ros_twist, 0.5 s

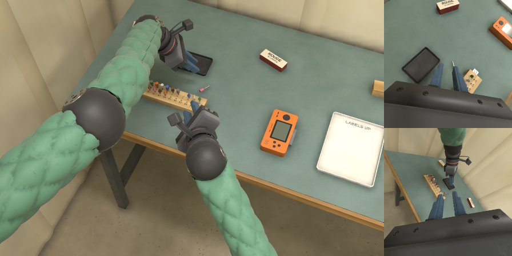R 840 -31 233, 77 50 -40, 61 -37 70, 22. L 1085 68 91, 30 -49 -81, -85 -52 0, 23. Camera 231 -315 1206, 49 23 -84, 39 -92 -3

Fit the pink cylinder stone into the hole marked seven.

right_twist: {linear: {x: 0.000, y: 0.004, z: -0.001}, angular: {x: 0.00, y: 0.00, z: 0.00}}
right_gripper: {position: 0.022}
left_twist: {linear: {x: 0.002, y: -0.070, z: -0.083}, angular: {x: 0.01, y: 0.00, z: 0.01}}
left_gripper: {position: 0.023}
